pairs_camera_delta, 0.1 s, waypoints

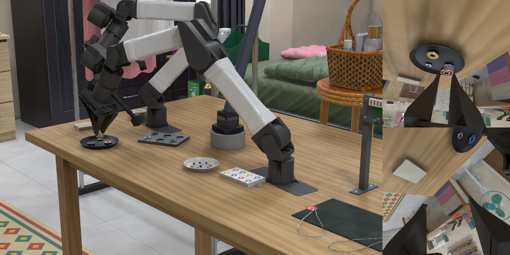R -284 -141 1951, -53 83 -17, 15 -10 -98, 75. L -259 9 1807, -41 71 57, -66 21 -72, 21. Camera 559, -1 -96 -28

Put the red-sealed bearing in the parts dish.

R: position x=+1 y=+1 z=+0 rotation rx=-0.1 ry=-0.4 rz=-0.4 | L: position x=-5 y=+10 z=+3 rotation rx=+0.3 ry=-0.2 rz=+0.4 grip=-3
